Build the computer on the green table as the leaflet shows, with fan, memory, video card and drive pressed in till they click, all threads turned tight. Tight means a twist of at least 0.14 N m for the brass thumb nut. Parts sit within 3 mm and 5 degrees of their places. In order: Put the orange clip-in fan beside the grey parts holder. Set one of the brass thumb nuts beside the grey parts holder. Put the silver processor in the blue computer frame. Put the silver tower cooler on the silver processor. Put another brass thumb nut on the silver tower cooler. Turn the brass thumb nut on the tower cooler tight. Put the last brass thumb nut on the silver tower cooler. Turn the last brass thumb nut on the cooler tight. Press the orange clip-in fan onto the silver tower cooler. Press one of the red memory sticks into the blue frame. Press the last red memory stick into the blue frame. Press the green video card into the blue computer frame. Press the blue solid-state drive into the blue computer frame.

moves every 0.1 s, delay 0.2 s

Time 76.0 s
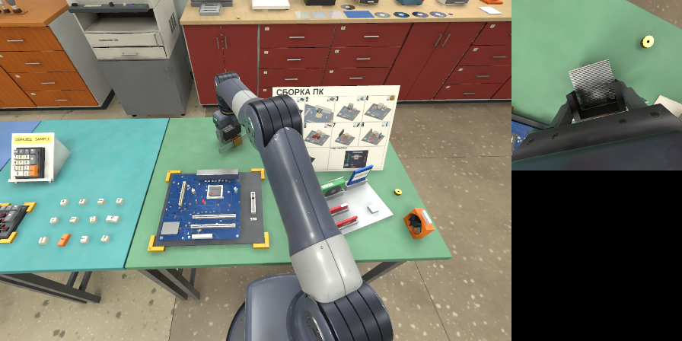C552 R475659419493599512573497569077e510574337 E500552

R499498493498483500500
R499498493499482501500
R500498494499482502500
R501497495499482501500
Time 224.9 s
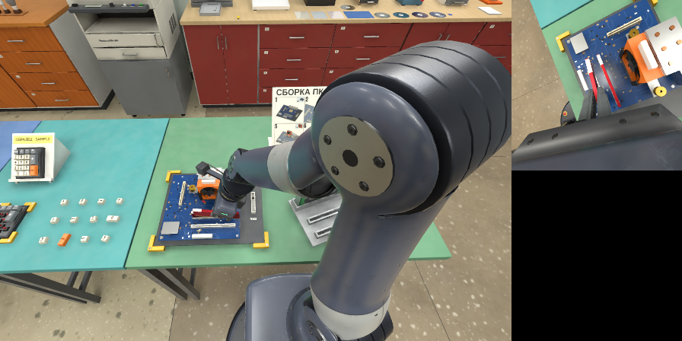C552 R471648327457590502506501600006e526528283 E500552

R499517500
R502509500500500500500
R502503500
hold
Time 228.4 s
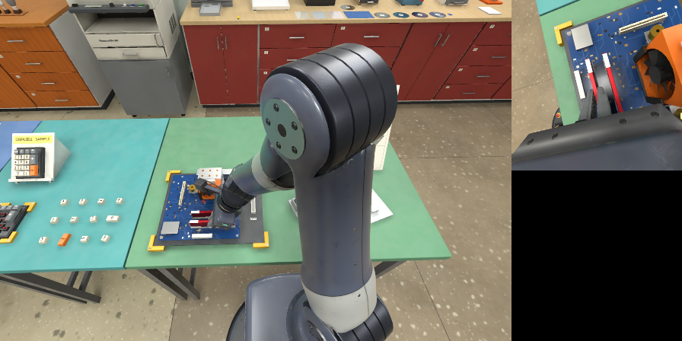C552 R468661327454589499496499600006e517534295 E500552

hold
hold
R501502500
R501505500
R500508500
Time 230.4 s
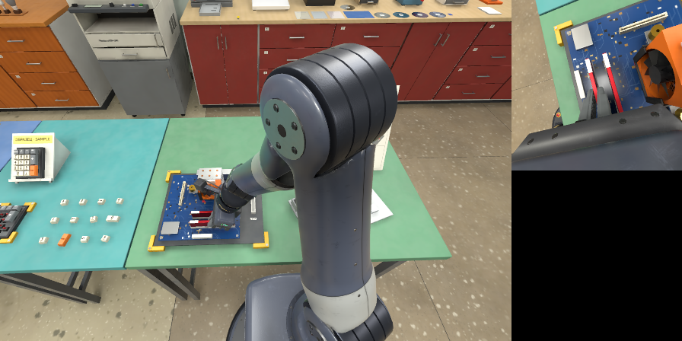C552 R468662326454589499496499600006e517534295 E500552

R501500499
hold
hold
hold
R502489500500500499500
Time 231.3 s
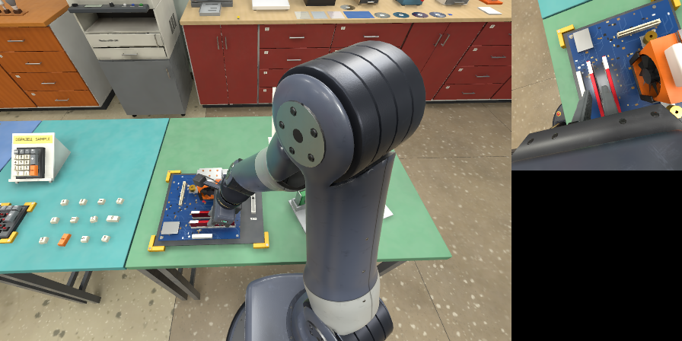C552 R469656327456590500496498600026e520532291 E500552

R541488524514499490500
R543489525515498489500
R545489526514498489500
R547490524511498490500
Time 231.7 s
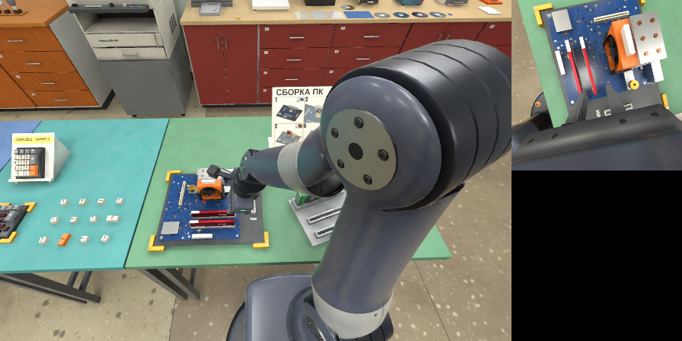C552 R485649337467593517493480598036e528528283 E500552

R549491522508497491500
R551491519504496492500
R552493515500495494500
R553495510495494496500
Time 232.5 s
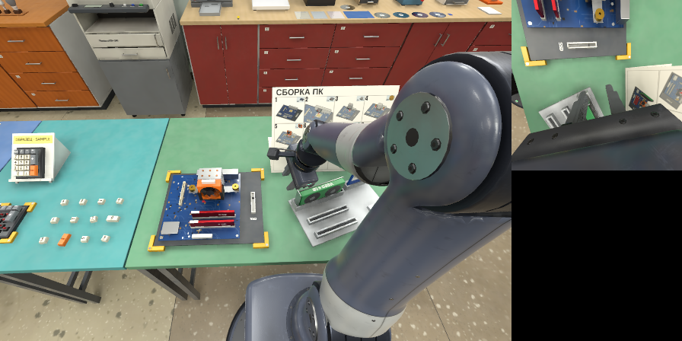C552 R528642352481596519474477594036e539526279 E500552

R544499500485494502500
R531503500489495501500
R518507500494497501500
R508508499
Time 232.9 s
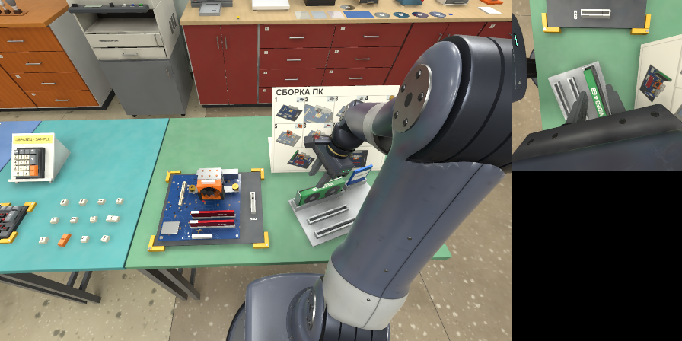C552 R547642352477597495465497594036e545530290 E500552

R502506499499499500500
R500504499
R500502500
hold
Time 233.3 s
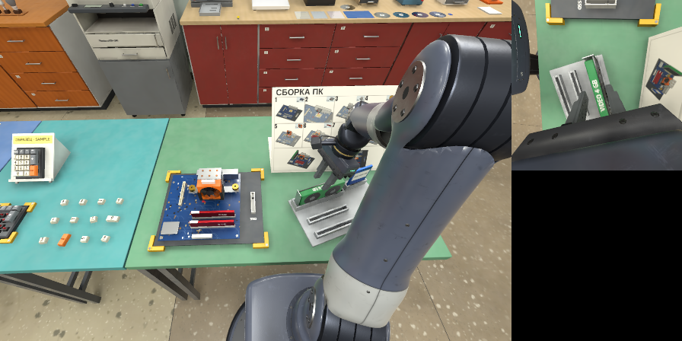C552 R550645352477597491463500593036e548532296 E500552

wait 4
R500500499
R499500499
hold
hold
hold
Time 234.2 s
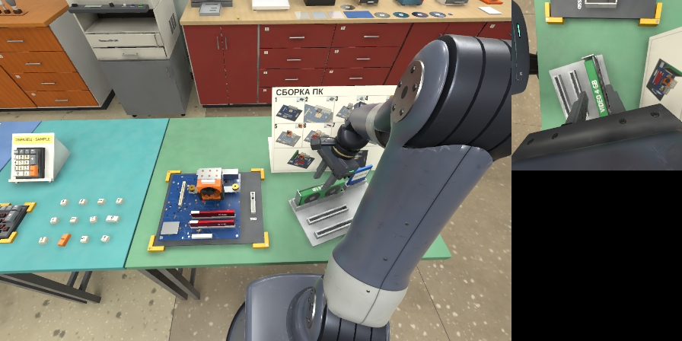C552 R550646352477597491463500593036e548532296 E500552

R501509500500501500500
R501518500
R500520500
R500519500
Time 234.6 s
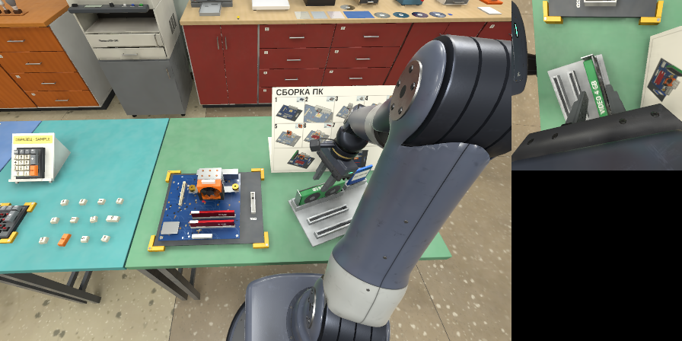C552 R550649352477597491464500593036e548532297 E500552

R500518499
R500516499
R500509500
R501503500
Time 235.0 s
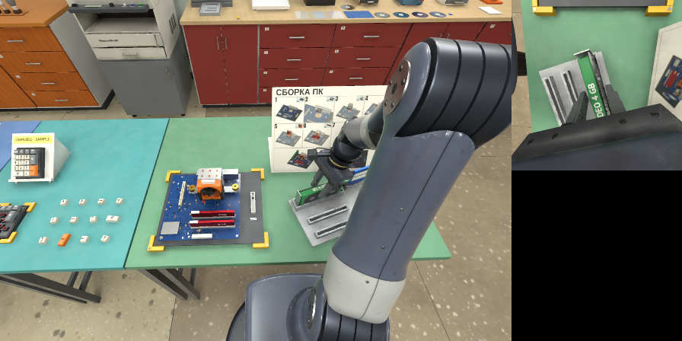C552 R550657352477597491464500593036e550535303 E500552

hold
R500499499501500500464
hold
hold
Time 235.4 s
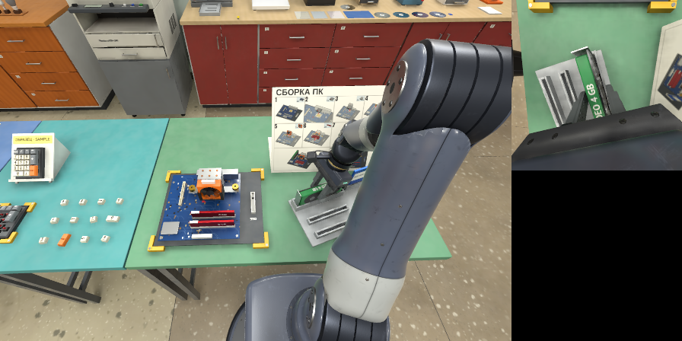C552 R550659352477597491464500593036e551536305 E500552

hold
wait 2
R500491500
R500481500
R498475500500501499500
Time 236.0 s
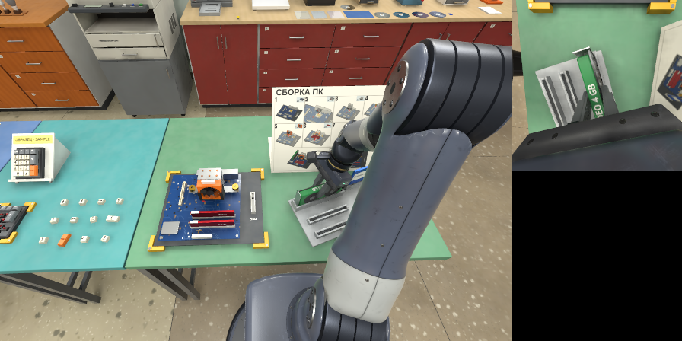C552 R550659352477597492464499593022e550536305 E500552

R495474500501503500500
R486471500502508500500
R476467501503512499500
R469465501505515499500
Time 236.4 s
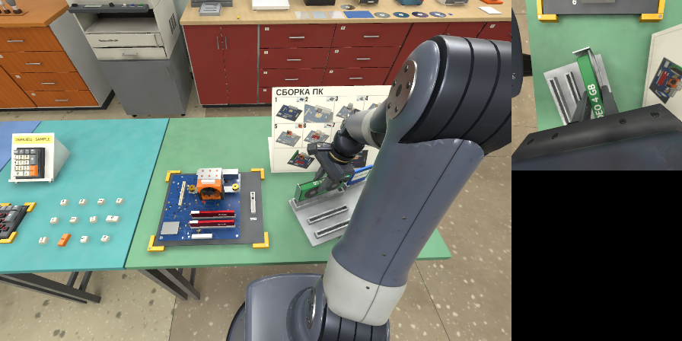C552 R549649352477597492466499594022e548533298 E500552

R465465502505517500500
R464464502505518501500
R464464502505518502500
R465464502506517502500
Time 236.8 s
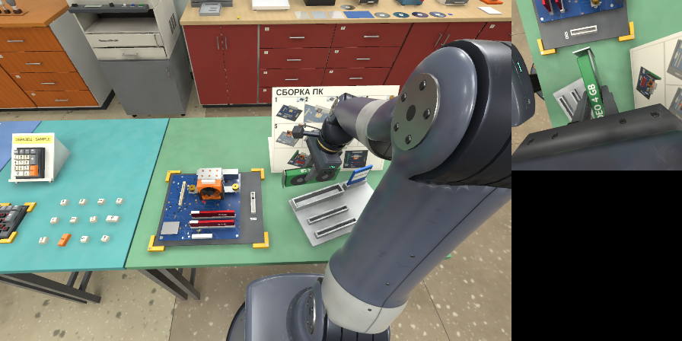C552 R536635353478597504487493599022e542527283 E500552

R465464503506517502500
R464466502505518503500
R463469502504518504500
R463472503504518504500
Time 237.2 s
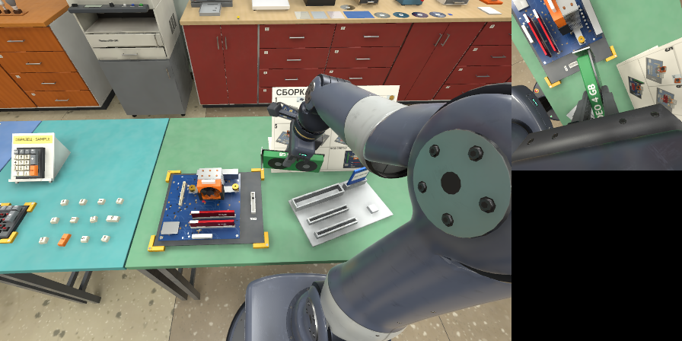C552 R520619354479596518515485598022e539525268 E500552

R463477502503518504500
R462483502502518505500
R462488502501518505500
R462494502500518505500
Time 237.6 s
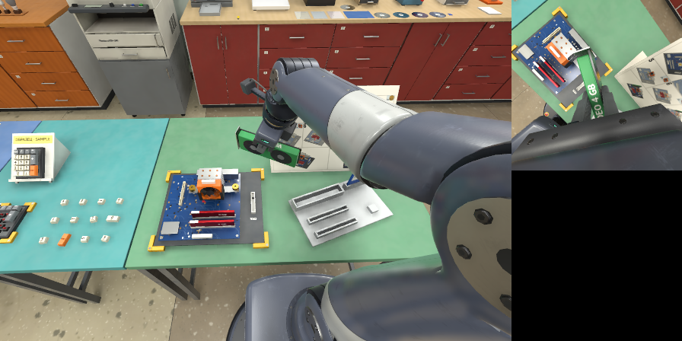C552 R501606355481593531545481587022e540525262 E500552

R462500501499519505500
R462505500498519504500
R462509500497518504500
R462515501497518504500
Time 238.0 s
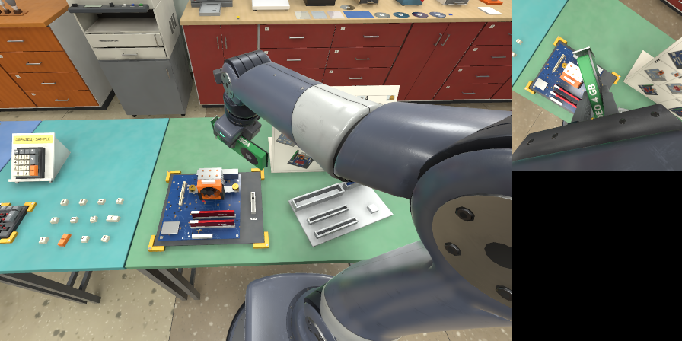C552 R486604356483592535566484573022e537525266 E500552

R462519500496518503500
R463523500495518503500
R464526500495518503500
R464527500496518503500
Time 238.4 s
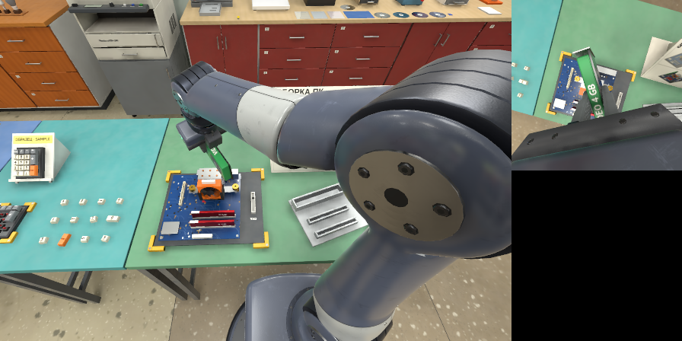C552 R468611356489593534584491553022e528527276 E500552

R463527499496518502500
R463527499496518502500
R464528499496517502500
R470530499497515501500
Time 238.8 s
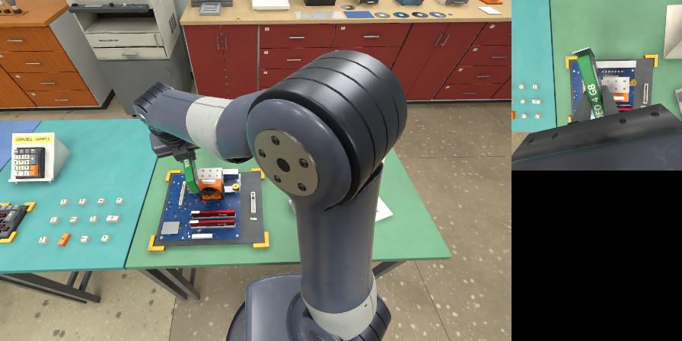C552 R451623356495595530596497528022e513532287 E500552

R478532499498511501500
R488534500499506501500
R497532500
R501526499
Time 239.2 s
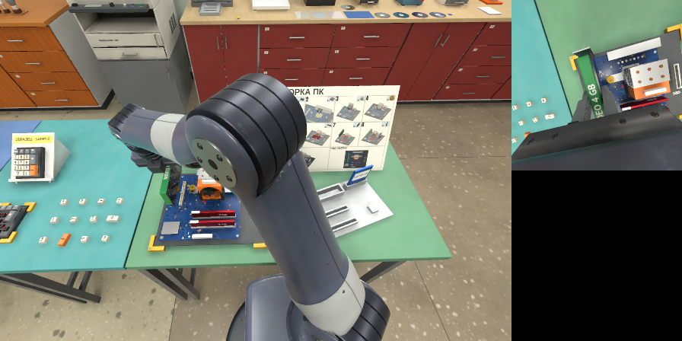C552 R438638356500597526600499505022e498542295 E500552

R501518499
R501509499
hold
hold
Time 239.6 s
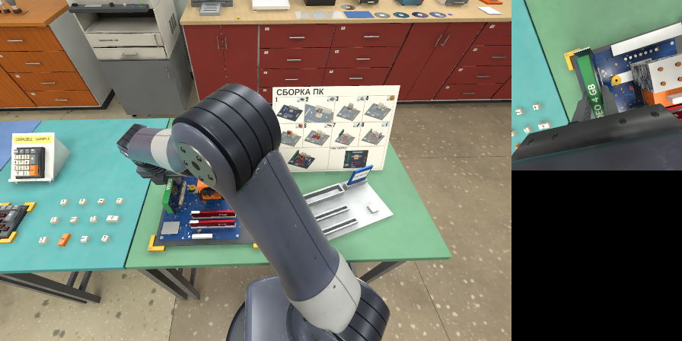C552 R437650356500597526600499504022e493546298 E500552

hold
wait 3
R502498500
hold
hold
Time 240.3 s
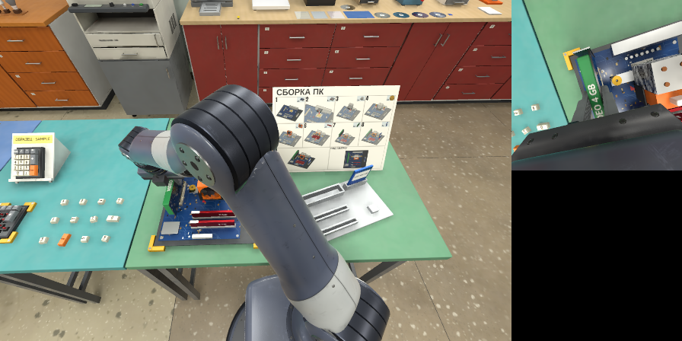C552 R437651356500597526600499504022e493546298 E500552

R501498499500501500500
hold
hold
hold
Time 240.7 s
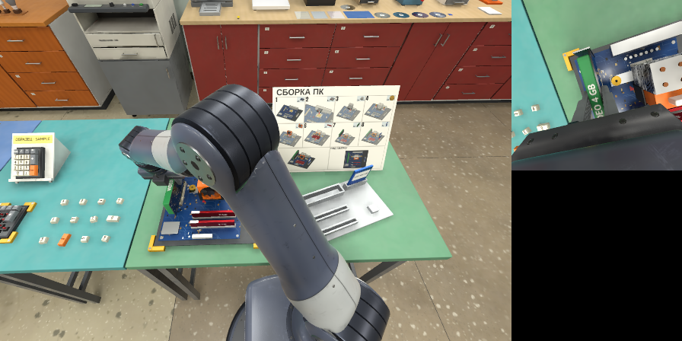C552 R437651356500597526600499503022e493546298 E500552

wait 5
R499501501500499500500
R498504502
R499504501
R500502500
R501502499
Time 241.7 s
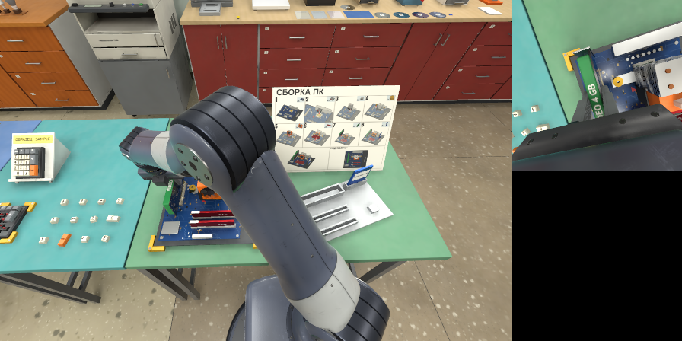C552 R436652356500597526600499504022e493547299 E500552

R501502499
R501502499
R501502499
R501501499
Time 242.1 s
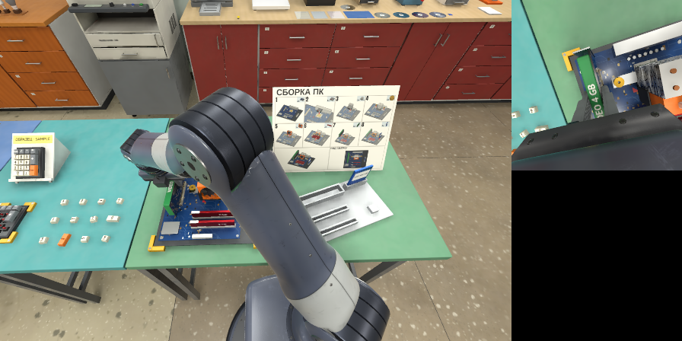C552 R436654356500597526600499504022e492548299 E500552

hold
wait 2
R501499500
R501502500
R501505500
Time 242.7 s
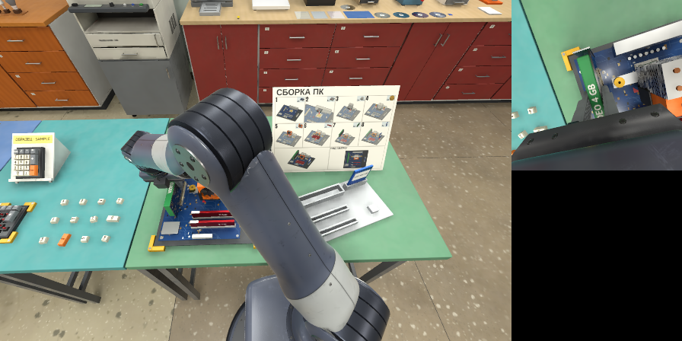C552 R436655356500597526600499504022e492548299 E500552

R501507499
R501509499
hold
hold
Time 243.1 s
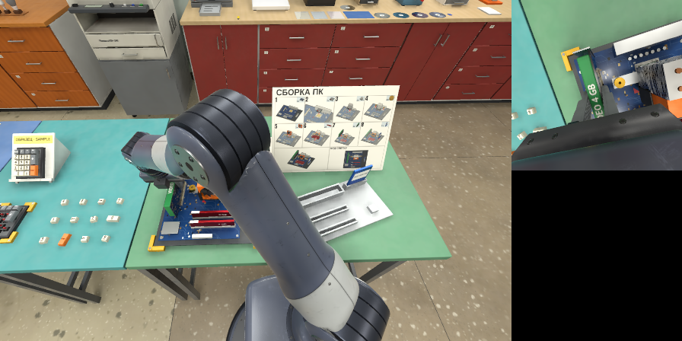C552 R436655357500597526600499504022e491549300 E500552

R501509500
R501508500
R501505499
R501502499
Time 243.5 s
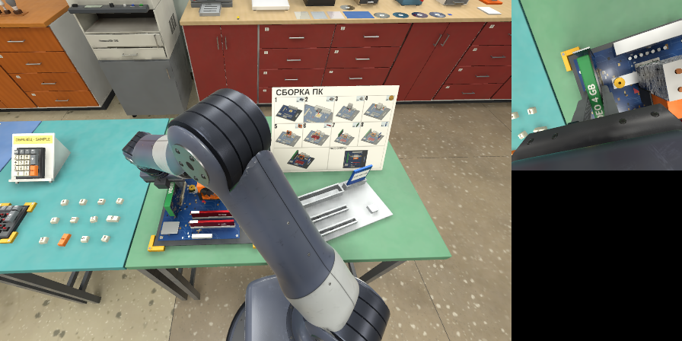C552 R436655357499597526600500504022e491549300 E500552

R501498499
R501496499
R501495499
hold
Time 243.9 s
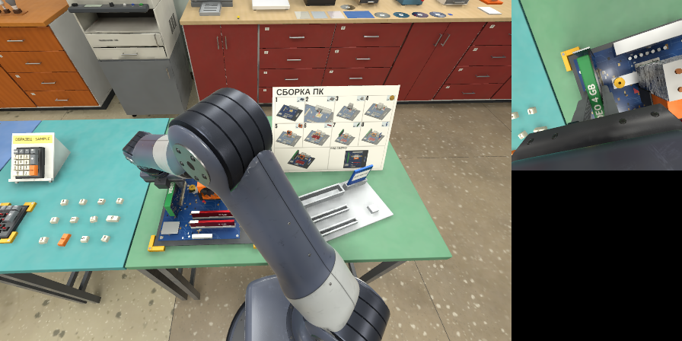C552 R436655356499597526600500504022e492548300 E500552

hold
R500497499
R500500499500499500510
hold
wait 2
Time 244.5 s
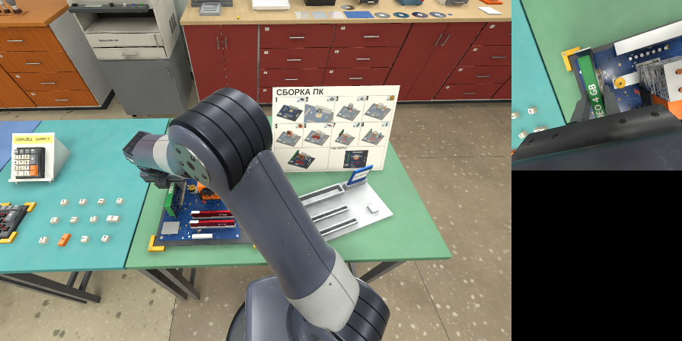C552 R436655357499597526600500504030e492548300 E500552

hold
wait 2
R502488500
R502477500
R502469499500501500500
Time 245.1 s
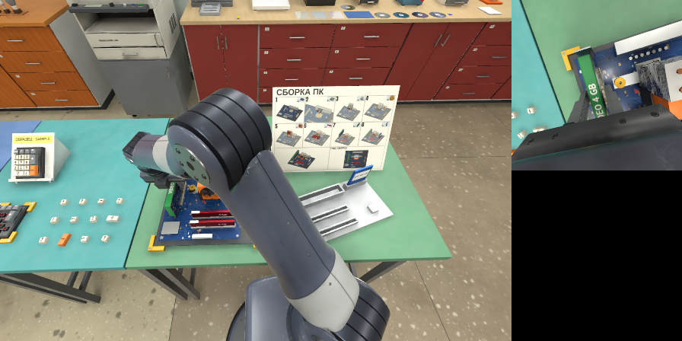C552 R436655356499597525600500505032e492548299 E500552

R504467499
R513467500501502501500
R523472502502505502490
R536480503503508504500
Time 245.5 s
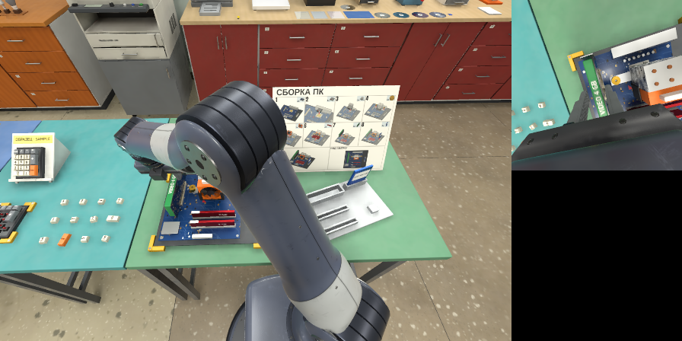C552 R437643356499597526600500504032e496544297 E500552

R547488504503511505500
R552492505503512506500
R553495505504512507500
R553496505504511506500
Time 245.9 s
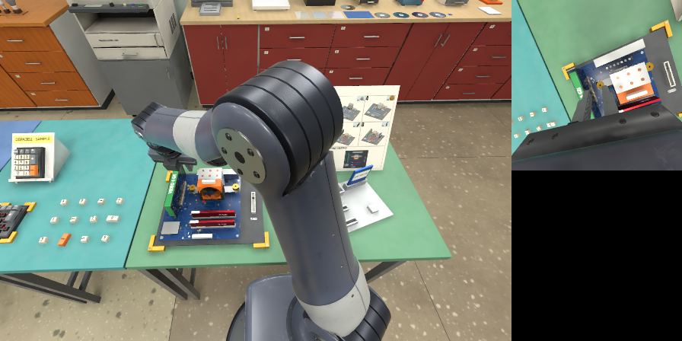C552 R451634358497595530600506492022e508536291 E500552

R554496505503512506500
R554496504503512506500
R554497504502512505500
R553498504501512504500
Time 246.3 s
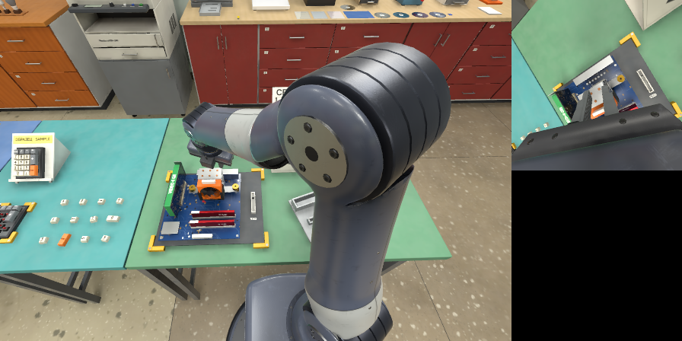C552 R474632361493593535595517475022e522529285 E500552

R554499504501512503500
R555499504500512502500
R555500504499512501500
R556501504499513500500
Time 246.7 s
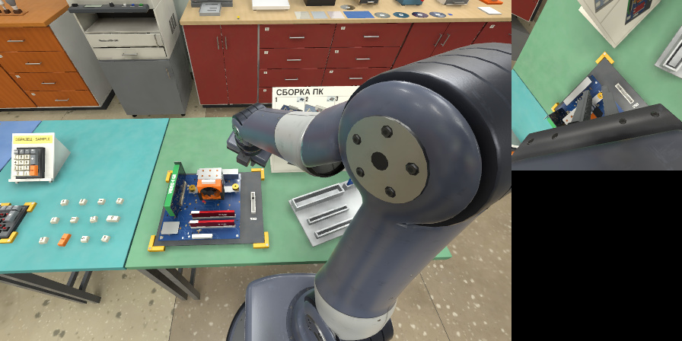C552 R498632363493592539588524459022e532527279 E500552

R556501504499513498500
R555502503498513497500
R555503503497514496500
R556504503497514494500
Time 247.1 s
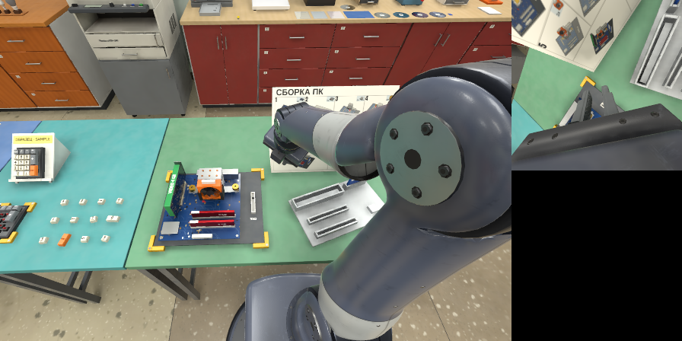C552 R525632365501592538577524441022e537526276 E500552

R557505503496514492500
R557505503496515492500
R557505503497515491500
R557504503498514490500
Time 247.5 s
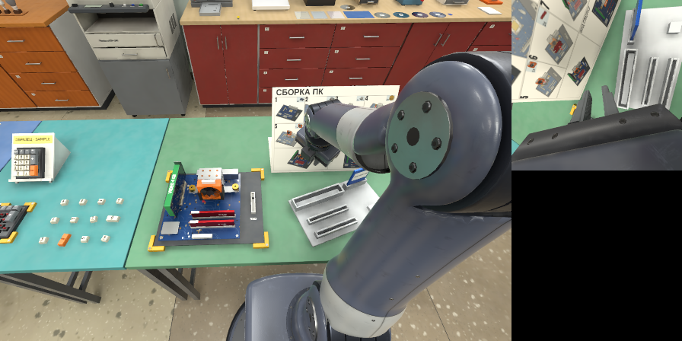C552 R547634366514594533566516427022e539527280 E500552

R557504503498514490500
R556504503499514490500
R552504503499513490500
R539505502500510492500
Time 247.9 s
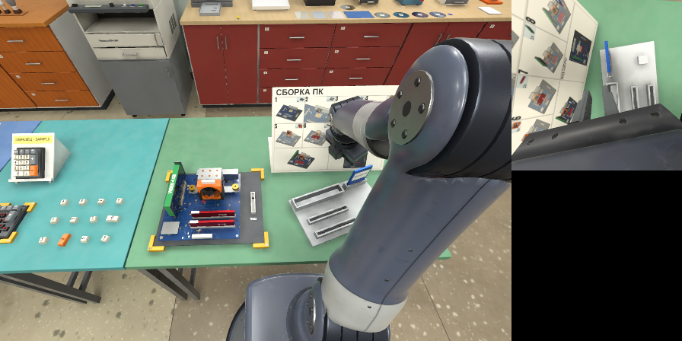C552 R571636367532592524550506413022e543529288 E500552

R524507502500506495500
R511507501500503497500
R503507500
R500504500
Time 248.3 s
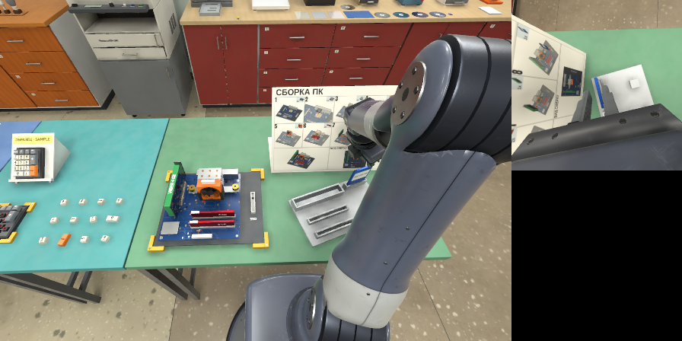C552 R589639368544588517536500407022e548532296 E500552

hold
R500500500
hold
hold
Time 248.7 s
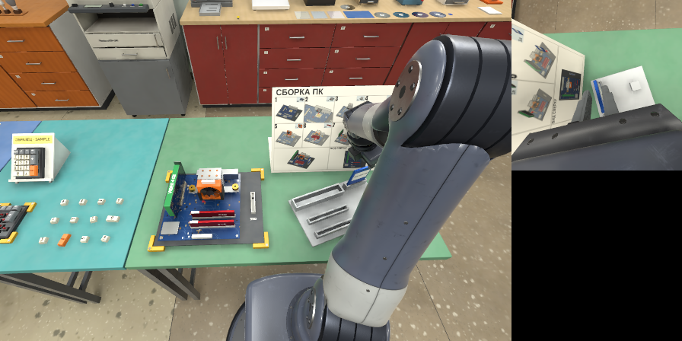C552 R589641368545587517536500407022e548532297 E500552

hold
hold
R500501499
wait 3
R500508500
R501517500
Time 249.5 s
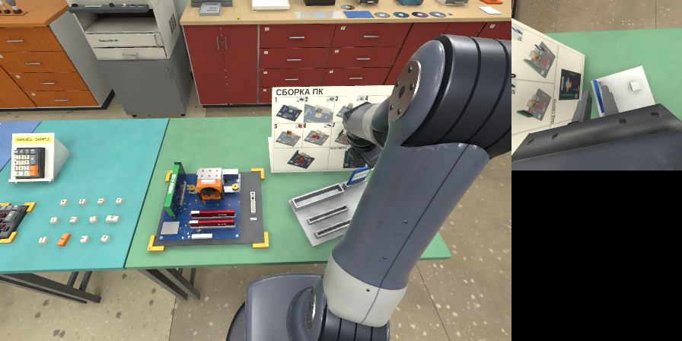C552 R589641368545587517536500407022e548532297 E500552

R501521500
R501520500500499500500
R500518499
R500516499
